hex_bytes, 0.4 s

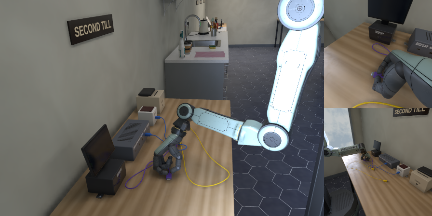R -1 654 868, 18 86 -48, -96 26 10, 0, tips 22 42 129, 24 71 131, 8 53 89, -14 49 80. Base. Camera 668, -2 38 92, 100 5 0

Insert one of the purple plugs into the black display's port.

7F18277CA5AE819713E368067A07FA7F087C7EB800800800800800800800800800
